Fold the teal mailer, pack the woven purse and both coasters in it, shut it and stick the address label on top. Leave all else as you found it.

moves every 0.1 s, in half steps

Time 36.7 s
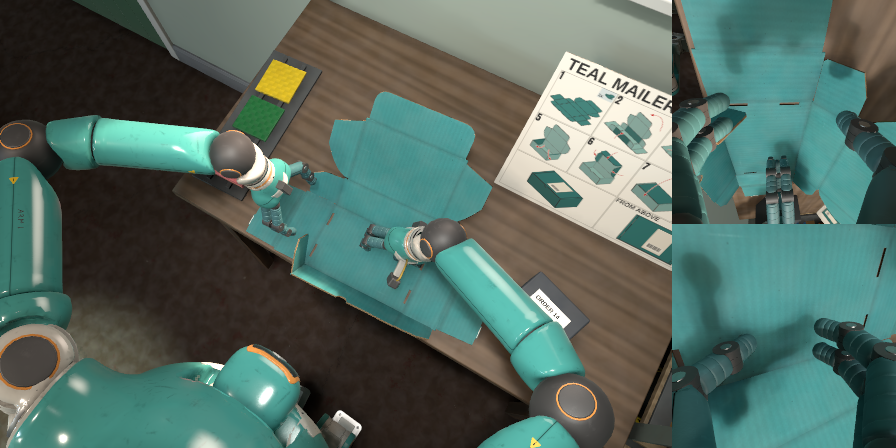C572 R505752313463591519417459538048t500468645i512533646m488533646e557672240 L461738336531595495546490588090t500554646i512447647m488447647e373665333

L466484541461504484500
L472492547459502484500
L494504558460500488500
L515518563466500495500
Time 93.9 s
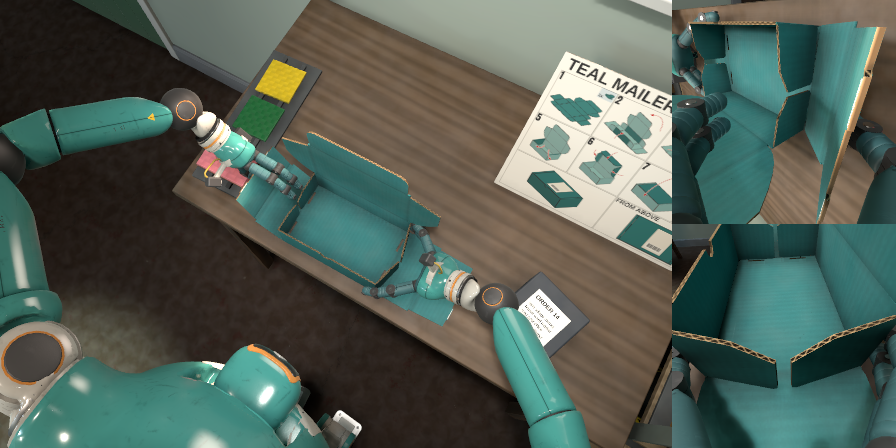C572 R506752310424543549554500584126t500416640i512582642m488580643e562698214 L453736344559573465437569537095t500557645i512445646m488445647e359664329

Ri500502498 L535504479496500494500
L533498479496500492500t500504500i500496500m500495500
L529488481493500488500t500506500i500495500
Ri500499500 L523480485491500484500t500506500
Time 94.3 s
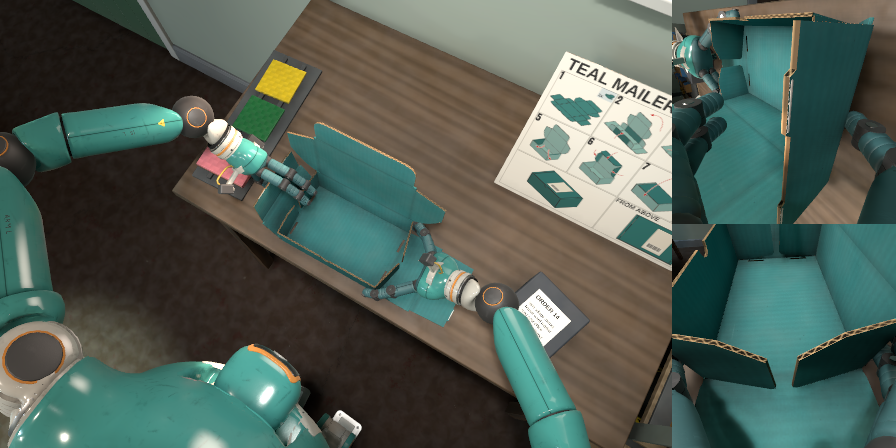C572 R506752310424543549554500584126t500413638i512585639m488581642e562698214 L460734339565566462443575534104t500562645i512441647m488441647e361667329

Rt500502500 L514482491487500479500m500498500
Rt500501501i500501500m500501500 L506486496483500475500
Rt500505503i500498501m500497501 L500490500481500471500i500499500
Rt500511506i500492504m500492504 L498490502481500469500t500499501
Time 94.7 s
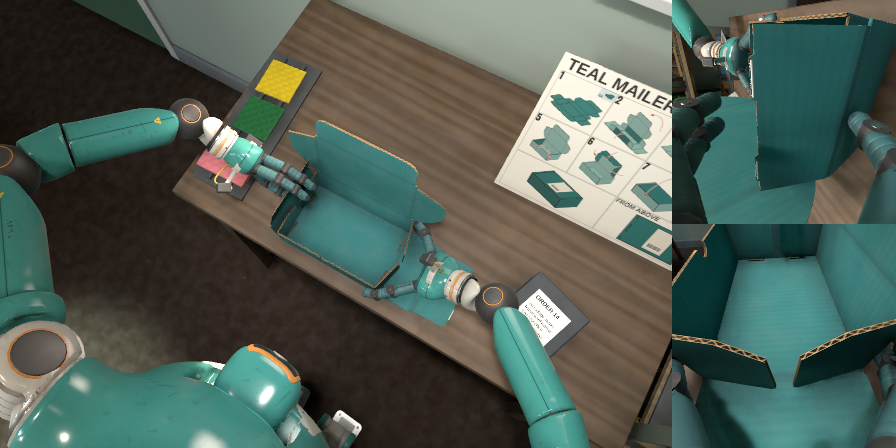C572 R506752310424543549554500584126t500414638i512585639m488581642e562698214 L462730339576547455459588524108t500565645i512440647m488440647e359674328

Rt500515507i500487506m500488505 L494492504481500469500t500498501e494542490
Rt500511505i500491505m500491504 L492496504483500471500t500497501
Rt500505503i500497502m500494503 L496498502489500482500t500496500
Rt500502501i500501500m500497501
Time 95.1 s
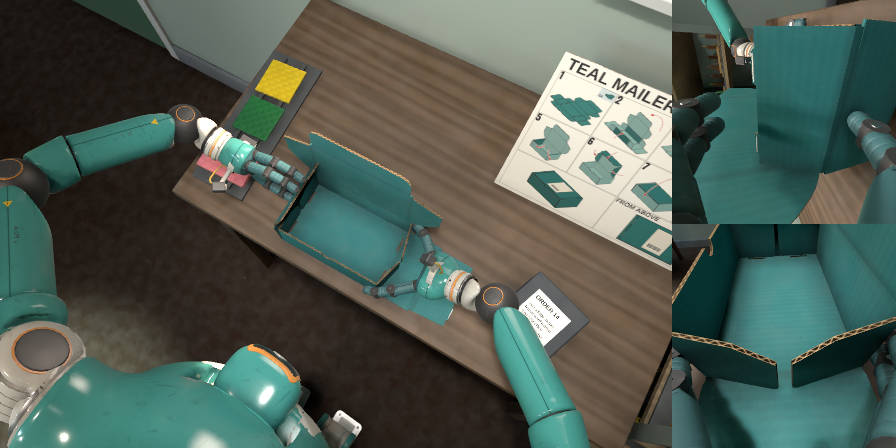C572 R506752310424543549554500584126t500418641i512581642m488579643e562698214 L461729339583530452475596515107t500564645i512440647m488440647e358682326

Rt500499500i500501500m500498501 Lt500496500
Rt500499499i500502499m500499500
Rt500498499i500502499m500500501 Lt500497501
Ri500502499m500501500
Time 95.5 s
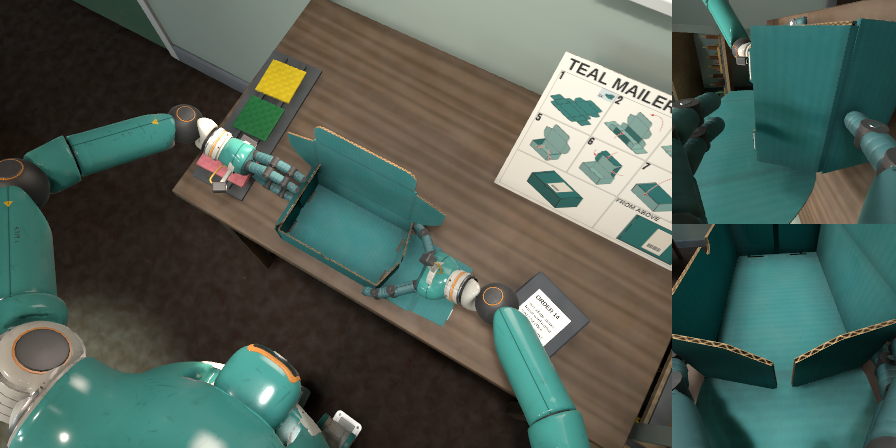C572 R506752310424543549554500584126t500415639i512584640m488581643e562698214 L461729339582530452475596515105t500561645i512440647m488440647e358682326

R496502500t500499500
R496502498t500499500
hold
Rm500499500
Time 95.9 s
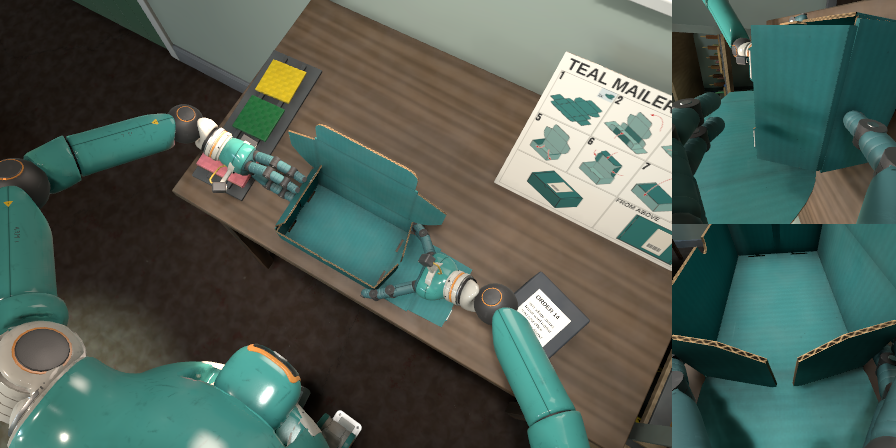C572 R506752310424543549554500584126t500413638i512586639m488582642e562698214 L461729339582530452474595515104t500561646i512440647m488440647e358682326

L502500500t500499500
Ri500499500m500499500
Rt500506503i500496502m500496502 Lt500493500i500508500m500507500
Rt500515507i500488506m500488505 L502504500t500488500i500512500m500511500
Rt500524509i500480508m500480507 L502506500500500498500i500512500m500511500
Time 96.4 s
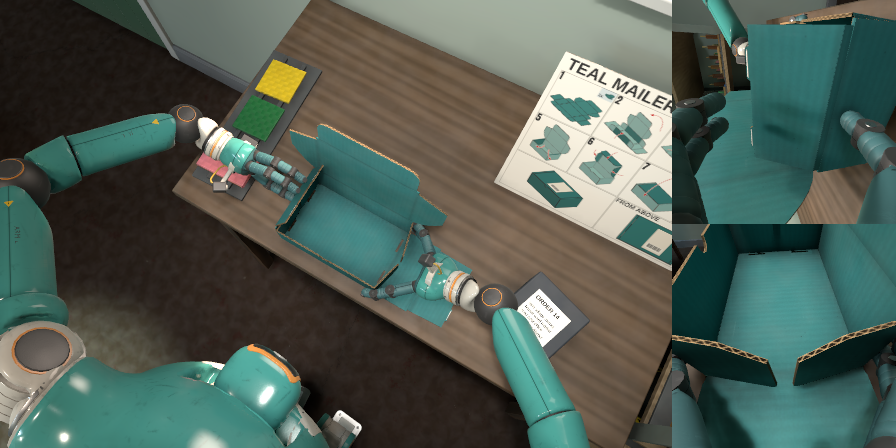C572 R506752310424543549554500584126t500414639i512585639m488581642e562698213 L461729339582530452474595515098t500558646i512444647m488443647e359682326

R498502500t500525509i500478508m500477507 L502506500t500492500i500505500m500509500
Rt500523507m500477507 L502506500498502498500t500494500i500505500m500504500
Rt500522507m500476507 L504506500t500498500i500501500m500500499
L504506500498500498500t500496501i500507500m500505500
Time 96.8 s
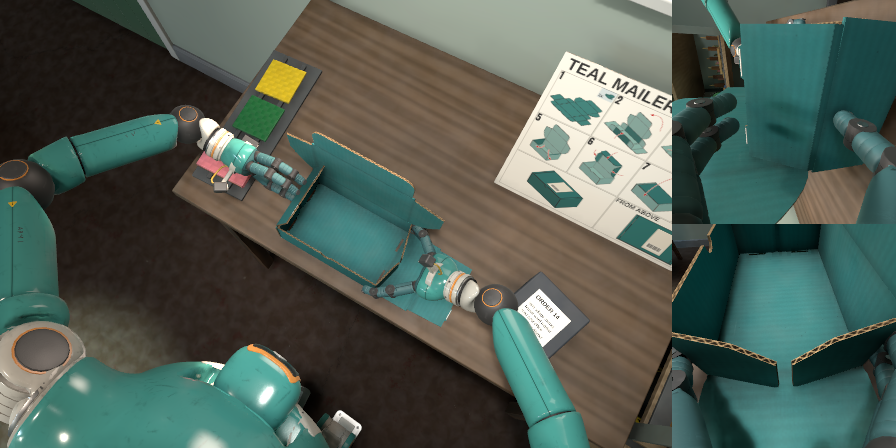C572 R506752310424543549554500584126t500421642i512578642m488578643e562698213 L461730339582529451475596515082t500552645i512453646m488453647e359683326

Rt500520507i500485506m500480507 L504504500t500485500i500515499m500514499
Rt500514506i500490505m500485506 L504504498t500472498i500522498m500522498
Rt500513505i500491504m500483506 L506504498498502496500t500496500i500496500m500497500
Rt500519507i500484506m500478507 L508506496
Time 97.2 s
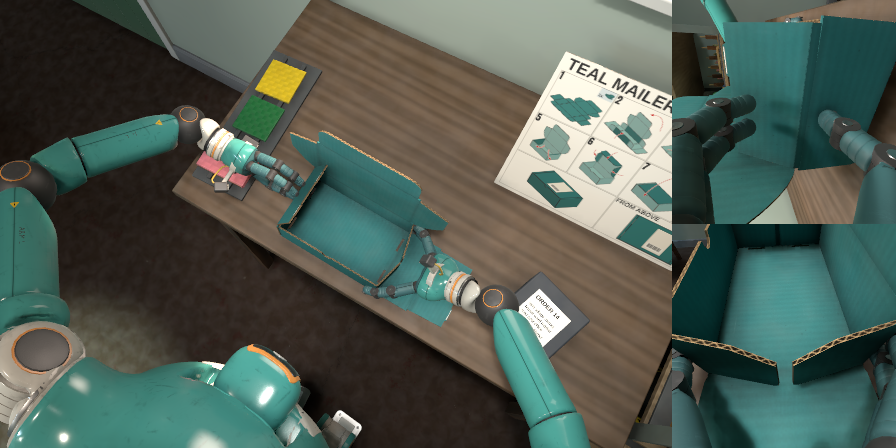C572 R507752310424543549555500584126t500420642i512580642m488579643e562698213 L461732340582529451476596515054t500538645i512468646m488467646e360684326

Rt500518507i500484506 L508506496t500509500
Rt500519507i500484506m500477507 L506506498t500495500i500502500m500502500
Rt500521507i500484506m500476507 L506510498t500490500
L504512498t500488500
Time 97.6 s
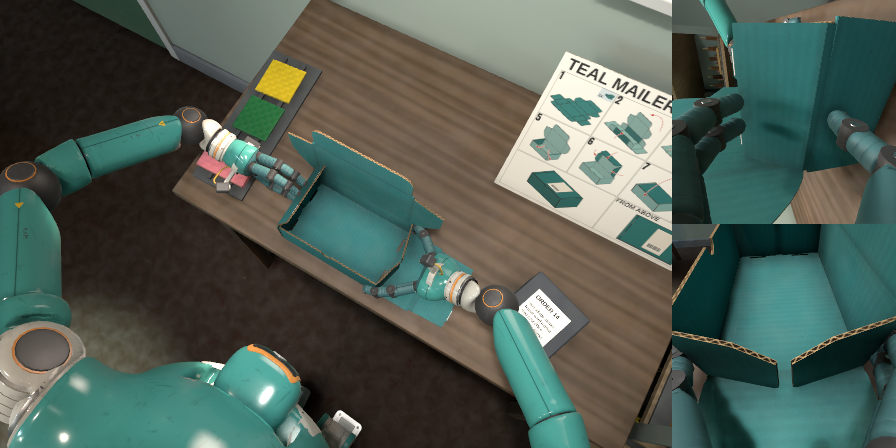C572 R507752310425543549555500584126t500420642i512579642m488578644e562698213 L461733340582528451476596515071t500546645i512459646m488459647e361686326

Ri500483506m500475507 L504512496t500490500
Rt500521507 L506514496t500491500
L508512496500500500500
Ri500484506 L510510492506500506500t500496500i500498500m500499500
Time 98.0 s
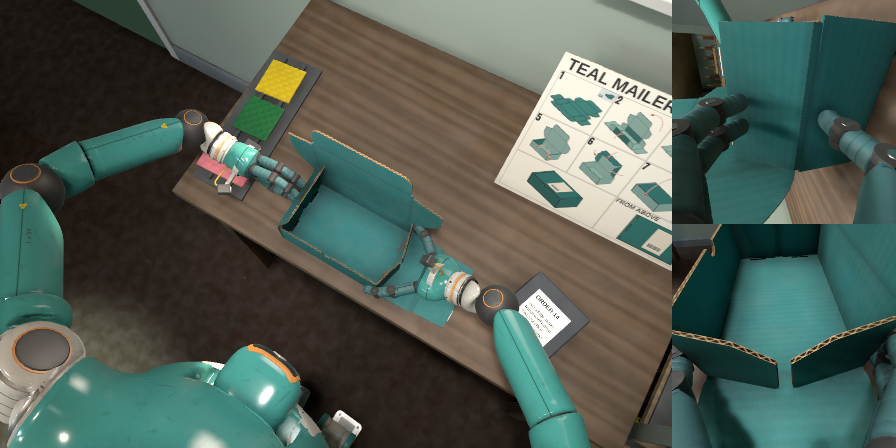C572 R507752310425543550555500584126t500420642i512578643m488578644e563698213 L461736341582529451475596515059t500538645i512462647m488462647e362687326

R492502502t500518506i500486505m500479506 L516506491513500517500t500498500
Rt500511504i500492503m500485505 L518504489517500523500t500500501
Rt500504502i500498502m500490504 L521506487519500527500t500502501
Rt500501500i500500501m500493503 L521508487521500529500t500504501i500498500m500498500
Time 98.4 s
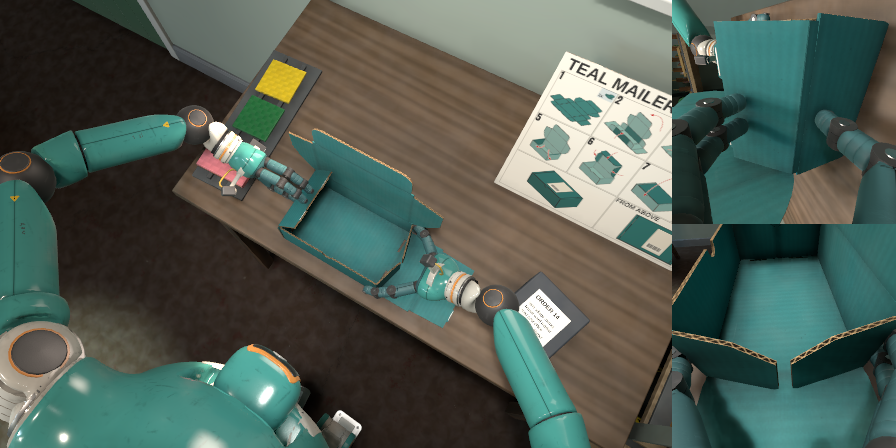C572 R507752310425543550555500584126t500419641i512579642m488578643e562698213 L463738340575549456459587526058t500536645i512461646m488461647e362678328

Rt500507504i500494503m500486506 L521512487523500527500t500505501
Rt500517506i500485505m500478507 L521516487523498527500t500506501m500499500
Rt500521507i500482506m500475507 L518516489525498527500
Rt500524508i500481507m500472508 L514514491519498521500t500503500
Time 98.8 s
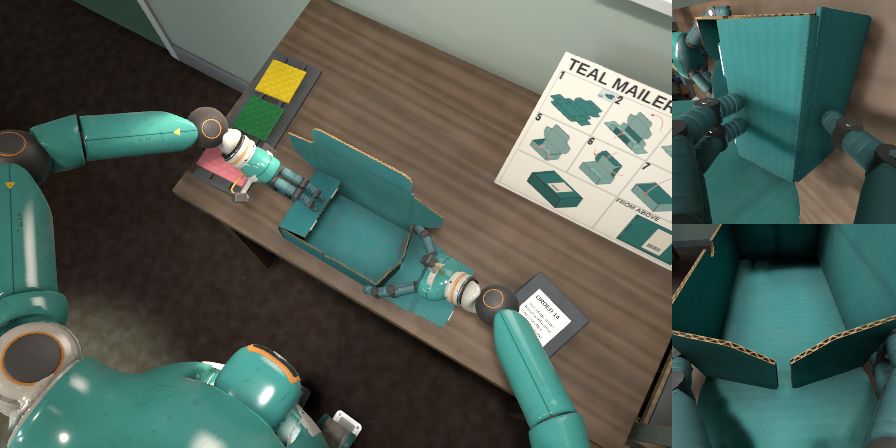C572 R507752310425543550555500583126t500420641i512578643m488578644e562698213 L465741338563571467441570540065t500542646i512459646m488460647e367667331

Rt500521508i500485506m500476508 L510508494510500510500t500501500i500500501
Rt500515507i500489505m500480507
Rt500510505i500493503m500484506 Lt500497500i500502500m500502500
Rt500515506i500489505m500478507 Lt500493500i500505500m500505500
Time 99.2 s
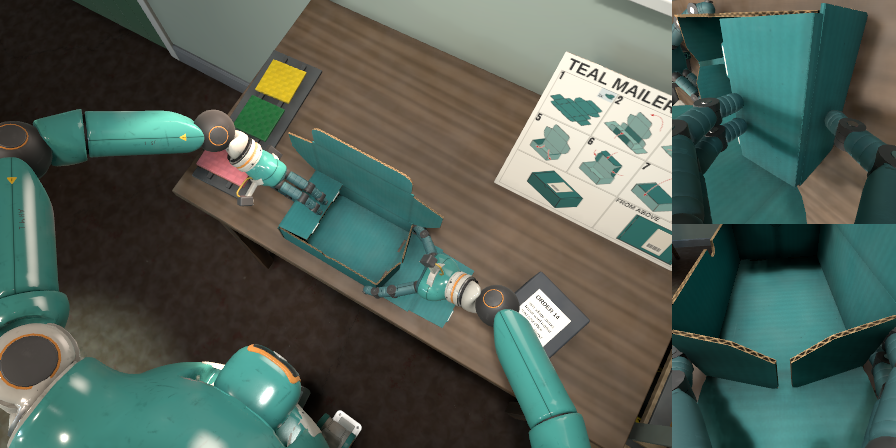C572 R507752310425543550555500583126t500419641i512579643m488578644e563698213 L466742338559575470438566543068t500544645i512458647m488460647e369664332

Rt500514506i500490504m500480507 L504508496506498504500
Ri500491504 L506516496516498511500
L510518496523498515500
L510520496527496515500t500497500i500504500
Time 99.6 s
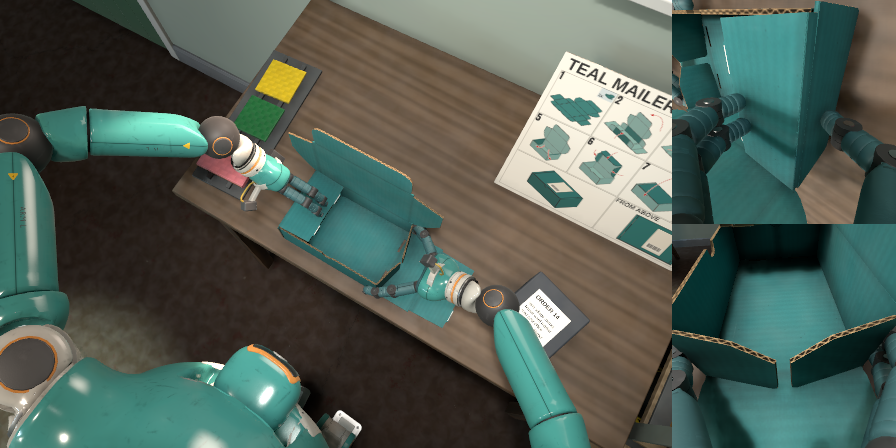C572 R507752310425543550555500583126t500419641i512579643m488578644e563698213 L466744338553582480433556548061t500540645i512461647m488464647e373659333

Rt500513505 L508520498529496515500
L506520500529494515500
L506518500529494513500t500494500i500505500m500504500
Rt500516506i500488505m500477507 L504514500528494511500
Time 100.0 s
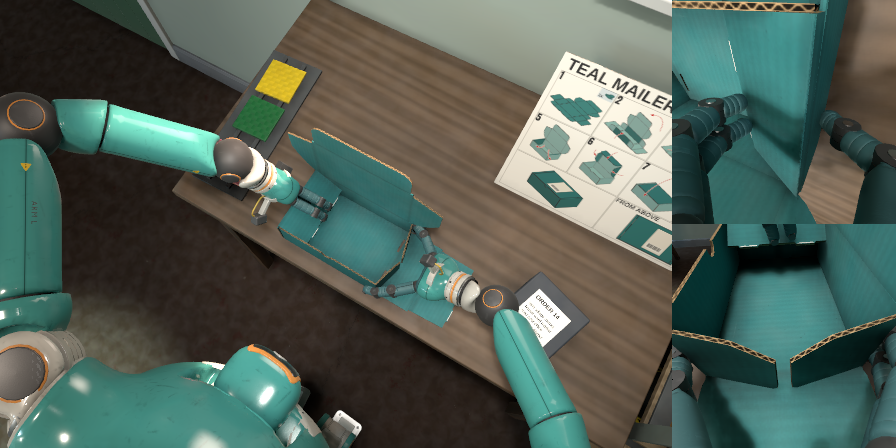C572 R507752310425543550555500583126t500419641i512579643m488578644e562698213 L467747339544590500425537556058t500539645i512463647m488465647e383649334

Rt500518507i500487505m500476507 L502512502524494509500t500494499i500506499m500504499e516510503
Rm500475507 L502512504522496507500t500494499i500506499m500504499e488548505
L502510504520496505500e470578503
L502508506520494503500t500495500i500505500e466592499
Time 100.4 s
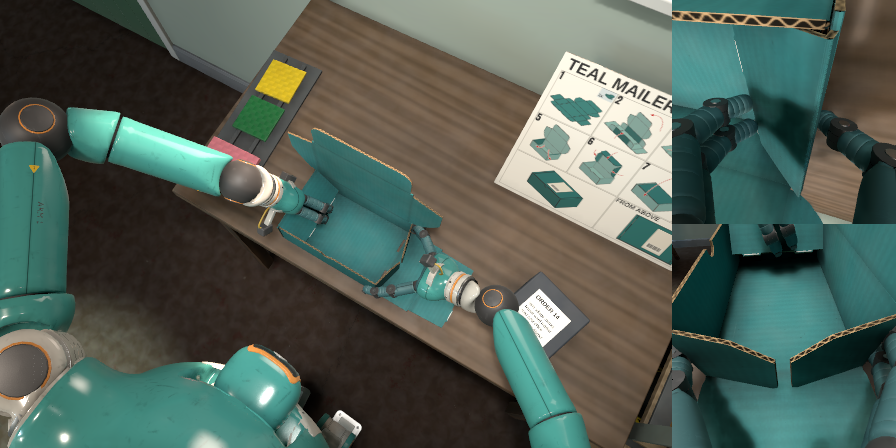C572 R507752310425543550555500583126t500419641i512579643m488578644e562698213 L467749339539591515422524558050t500535645i512467646m488470646e382657335

L502508508522492503500t500494500m500503500e472596495
L500508508522492505500t500493500i500505500m500503500e480596491
L500506508524492505500t500493500i500507500m500504500e487592485
L500506510524492503500t500493499i500509499m500505500e493584482
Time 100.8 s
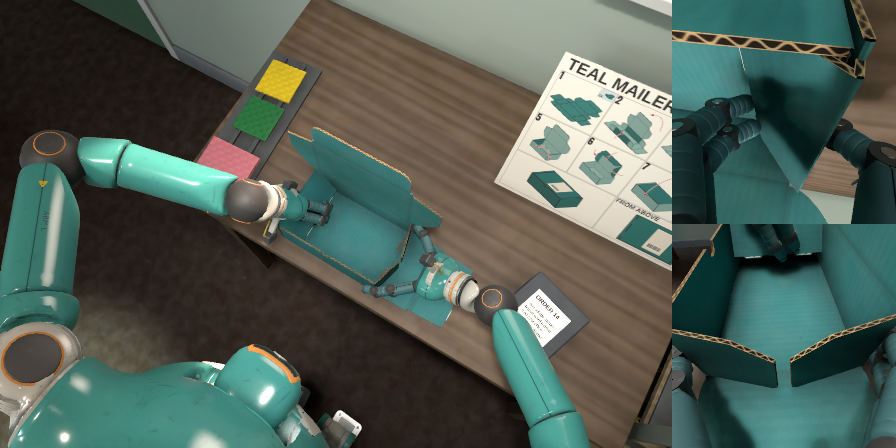C572 R507752310425543550555500583126t500419641i512579643m488578644e563698213 L467751340534589530418512557044t500531645i512468646m488473646e377677333

Rt500516506i500489504m500477507 L500506508522492499500t500492498i500510498m500505499e495570482
L498504508520494497500t500491498i500511498m500506499e493558484
Rt500514506i500490504 L498500508518494497500t500491498i500511498m500506499e493546484
Rm500477507 L498498508516496499500t500491498i500511498m500505499e497536486
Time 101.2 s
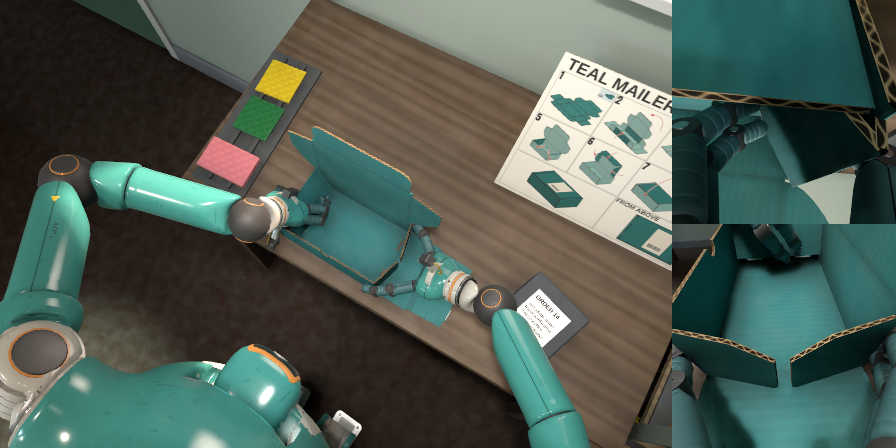C572 R506752311425543550556500583126t500419642i512579643m488578644e563698213 L467751342532583545416503554033t500526644i512473646m488478645e376690329

L498498506514496499500t500491498i500511498m500506499e498528488
Ri500491504m500478507 L498500502510496498500t500490498i500510498m500506499
L498498502506498500500t500490498i500511498m500506499e500514494
Lt500489497i500512497m500507498e498516494
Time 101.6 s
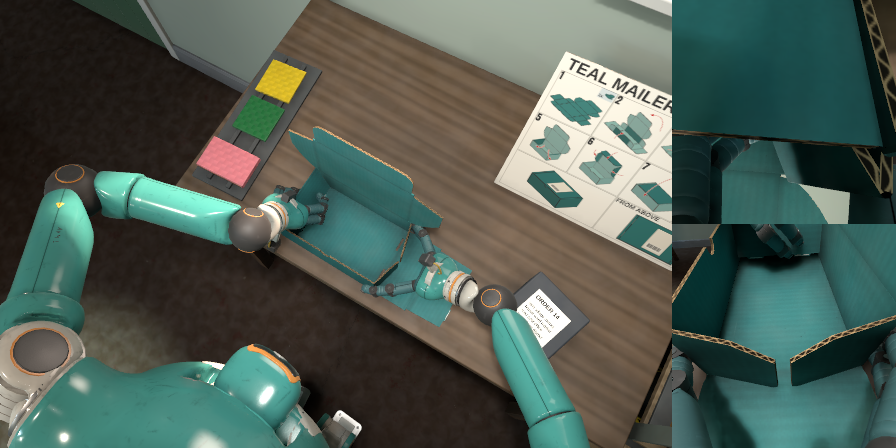C572 R506752311425543550556500583126t500419642i512579643m488578644e562698213 L466751343531579553414499551024t500522644i512478645m488483645e376694327

Rt500513505i500491504 L500500502t500488497i500513497m500508498
Lt500487496i500514496m500509497
Lt500486495i500515496m500510497
Lt500485495i500515496m500511497
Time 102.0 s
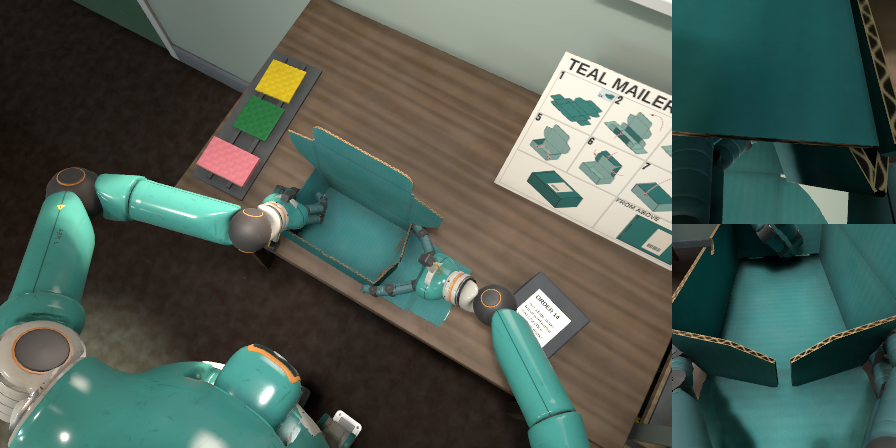C572 R506752311425543550556500583126t500419642i512580643m488578644e563698213 L466750343531579554414499551022t500521644i512479645m488484645e375695327

Rt500515506i500488505m500475508 Lt500484494i500516495m500511496
Rm500474508 Lt500483494i500516495m500512496
Rt500516506 Lt500482493i500517494m500513495
Rt500510504i500492503m500483506
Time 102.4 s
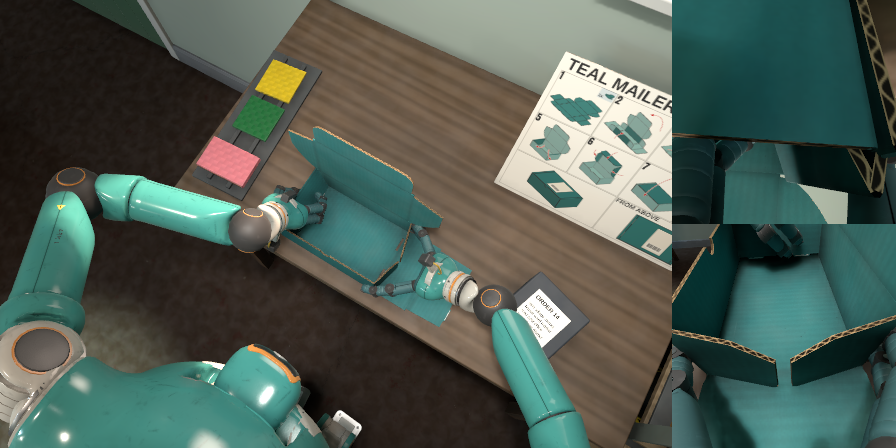C572 R506752311425543550556500583126t500419642i512579643m488578644e563698213 L466750343531578554414499551020t500520644i512481646m488485645e375695327

Rt500502501i500498501m500496502 Lt500480493i500518494m500514495
Rt500499499i500501499m500501499
Rt500498499i500502499m500502499 Lt500479491i500518493m500515493
R498502498t500497498i500503498m500502498
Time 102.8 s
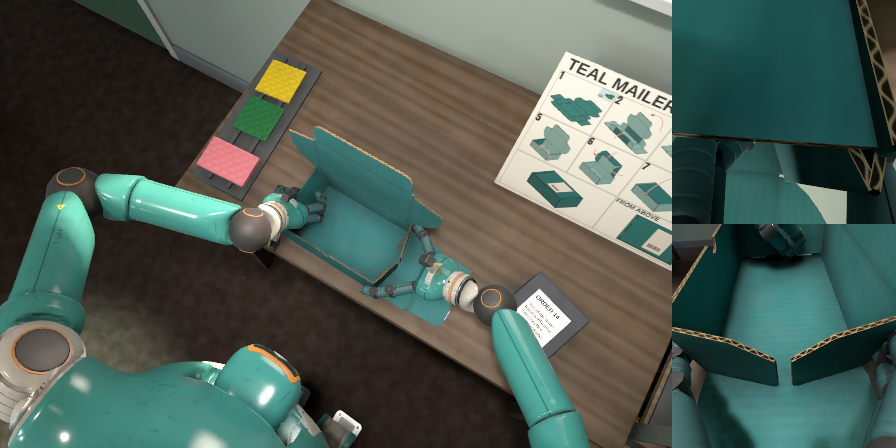C572 R506752310425543550555500583126t500418641i512582641m488581643e562698213 L466750343531578554414499551019t500519645i512481646m488485645e376695327

Rt500494496i500505497m500506496 Lt500478490i500519492m500516492
Rt500493495i500509494m500510493
Ri500509493m500507494
Ri500506496m500503497 L500500500
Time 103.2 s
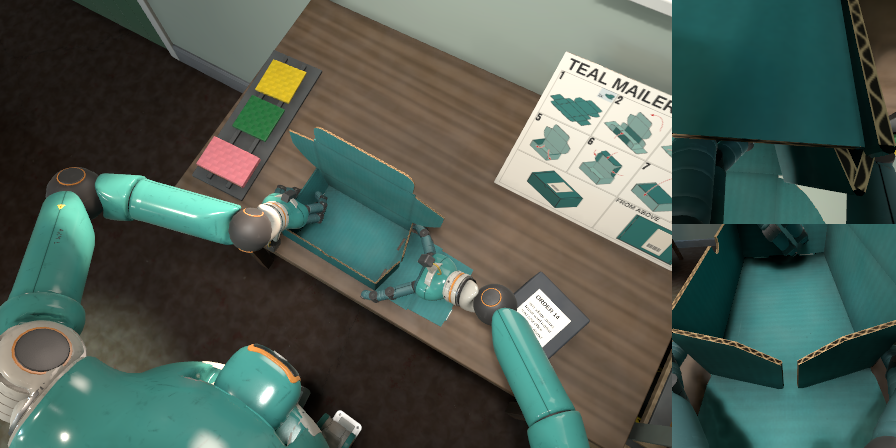C572 R506752310424543549554500584126t500411636i512590636m488589637e562699214 L466750343531578554414499552017t500518644i512482646m488486645e376695327

Ri500500501
R502500500i500498502
R502500500500500498500 Lt500480491i500519492m500517492
R506498496496498494500
